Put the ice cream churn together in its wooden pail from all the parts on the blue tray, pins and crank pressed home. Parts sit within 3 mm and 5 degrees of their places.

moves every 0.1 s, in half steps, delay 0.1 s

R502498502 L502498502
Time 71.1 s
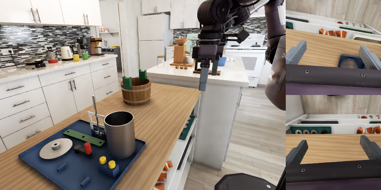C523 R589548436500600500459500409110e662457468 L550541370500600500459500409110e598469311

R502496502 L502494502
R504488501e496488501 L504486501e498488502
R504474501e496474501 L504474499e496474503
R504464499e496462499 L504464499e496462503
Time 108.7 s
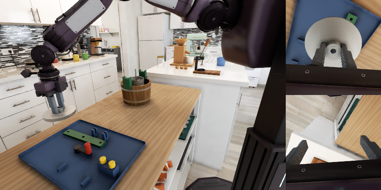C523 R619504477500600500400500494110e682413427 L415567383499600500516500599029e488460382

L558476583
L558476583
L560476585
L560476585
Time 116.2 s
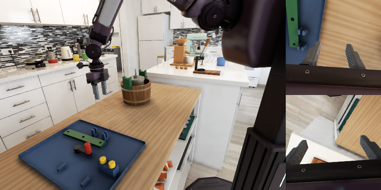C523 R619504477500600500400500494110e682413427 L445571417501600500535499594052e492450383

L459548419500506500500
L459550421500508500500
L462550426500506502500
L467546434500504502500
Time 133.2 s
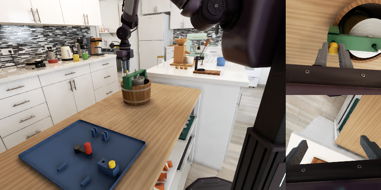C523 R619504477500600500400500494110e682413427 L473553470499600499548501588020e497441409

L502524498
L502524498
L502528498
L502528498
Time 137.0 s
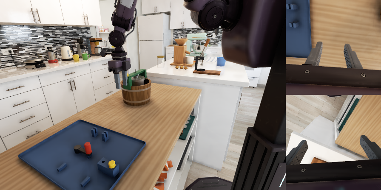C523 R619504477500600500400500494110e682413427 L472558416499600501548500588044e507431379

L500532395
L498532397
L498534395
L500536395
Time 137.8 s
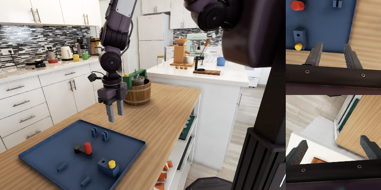C523 R619503476500600500400500494110e682413427 L471575371500600501548500588044e507435371

L500540399
L499540405e480544474
L501536415e484544474
L501530431e487538480
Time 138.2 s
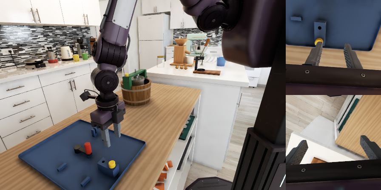C523 R619503477500600500400500494110e682413427 L471584350500600501548500588044e502444366

L502520451e490528487
L502510473e495516493
L503502490e497508496
Le498502500
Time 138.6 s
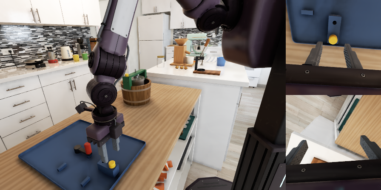C523 R619503476500600500400500494110e682413427 L471588341499600501548500588044e500450362

hold
hold
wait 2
L500500500
hold
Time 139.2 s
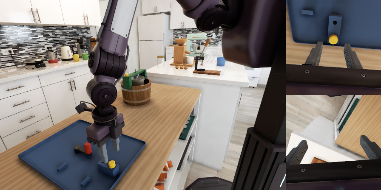C523 R619503477500600500400500494110e681413427 L471588341499600500548500588044e500450362

hold
L502502498
L502514498
L502528498
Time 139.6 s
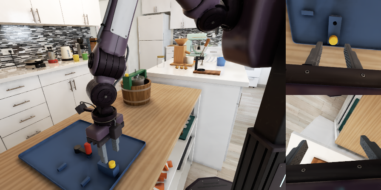C523 R619504477500600500400500494110e682413427 L471589341499600500548500588044e500451362

L502534498500502500500
L502534498498502500460
L502532498498500500460e494530489
L502526500500500500460e502524482
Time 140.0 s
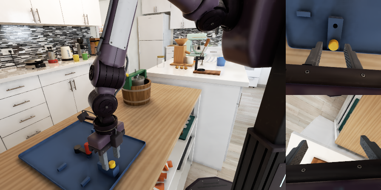C523 R619503476500600500400500494110e682413427 L471597341500600500549500587044e497457362

L504512499
L503502496500500500461
hold
hold
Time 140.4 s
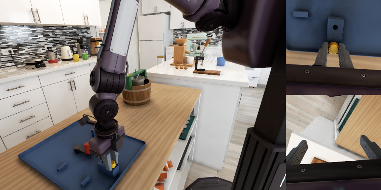C523 R619503476500600500400500494110e682413427 L471599341500600500549500587020e497460360

hold
hold
L502478500
L502458500
L502446502
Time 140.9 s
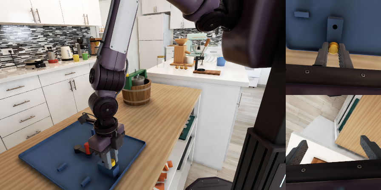C523 R619503476500600500400500494110e681413427 L471596341500600500549500587020e498458360

L504446512
L509456539
L514466571
L516470591e515462518
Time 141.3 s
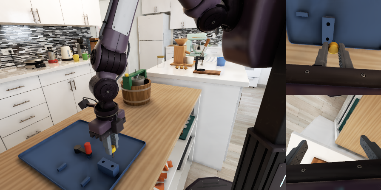C523 R619503476500600500400500494110e682413427 L472586347500600500549500587020e501448363

L517470599
L518468601
L520468600
L520468602
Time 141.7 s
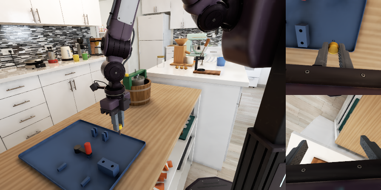C523 R619504477500600500400500494110e681413427 L475579369500600500549500587020e505440367

L518468601e510484511
L518468601e507488507
L518468601
L518468601
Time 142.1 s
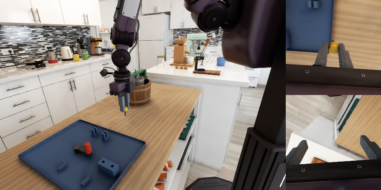C523 R619504477500600500400500494110e682413427 L479572392500600500549500587020e507436370

L518468603
L520468600
L520468600
L518468601
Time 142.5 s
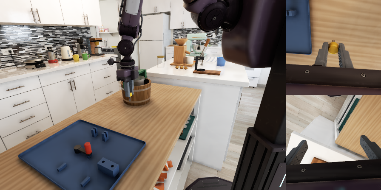C523 R619504477500600500400500494110e682413427 L482566415500600500549500587020e506435374

L518468601
L520468602
L520468602
L518468601
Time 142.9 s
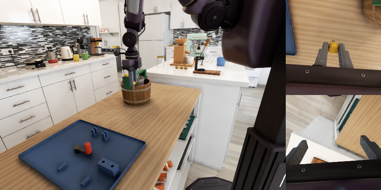C523 R619503477500600500400500494110e682413427 L486559438500600500549500587020e500439381

L518470601
L520470602
L518470603
L518472603502498500500
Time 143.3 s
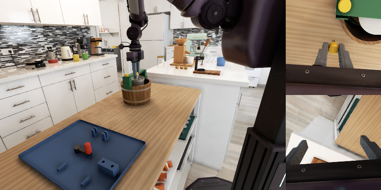C523 R619503477500600500400500494110e682413427 L489552461500600499549501587020e493446393

L518472603e508498592
L520474604
L522476606
L522482606
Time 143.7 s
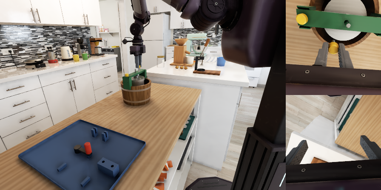C523 R619504477500600500400500494110e682413427 L492547484500600499548500588020e494447412

L520486604
L519496594
L517506582
L512512559
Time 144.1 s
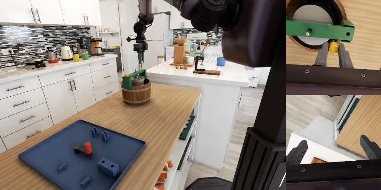C523 R619504477500600500400500494110e682413427 L496546506500600500548500588020e504446433

L507512535
L504506514
L502500502
L502496498
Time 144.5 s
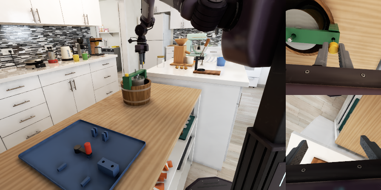C523 R619504477500600500400500494110e682413427 L497548514500600500548500588020e509449442

hold
hold
hold
L502506498
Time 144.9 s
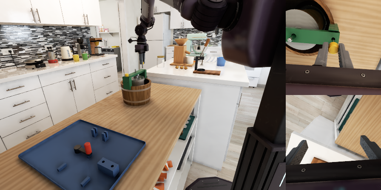C523 R619503477500600500400500494110e682413427 L497548514500600500548500588020e509449442

L501516496500500502500
L501522496
L501524496
L502522498
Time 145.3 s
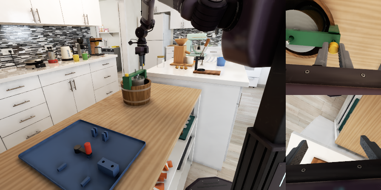C523 R619503477500600500400500494110e682413427 L497552514499600500548500588020e509450443

L502522498
L502524498
L502524498
L502530498
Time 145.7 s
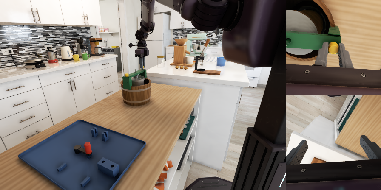C523 R619503476500600500400500494110e682413427 L497556513499600501548500588020e508452444

L502530498
L502520498
L502518498
L502508498
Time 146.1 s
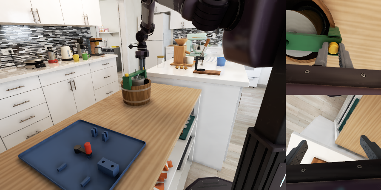C523 R619503476500600500400500494110e681413427 L497558513499600501548500588020e508454445

L502496498
L502494498
hold
hold
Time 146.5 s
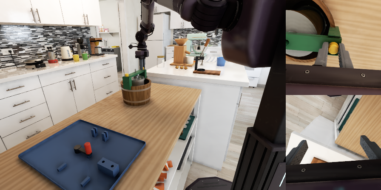C523 R619504477500600500400500494110e681413427 L497558513500600500548501588020e508453444

hold
L502494500500500500524
hold
hold
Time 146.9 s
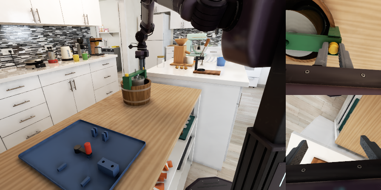C523 R619503477500600500400500494110e682413427 L497558513500600500548501588020e508453444

hold
hold
hold
L501494496
L501476492
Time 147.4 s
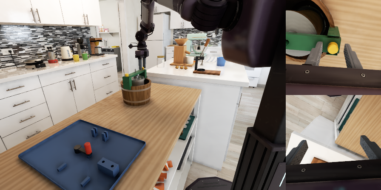C523 R619503477500600500400500494110e682413427 L497557514499600500548500588044e509453444

L495456480
L479452450
L465458420
L459472403
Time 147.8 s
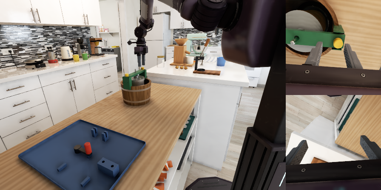C523 R619504477500600500400500494110e682413427 L495550509499600500548500588044e506448438

L456482399
L454492399
L457498403
L458506401
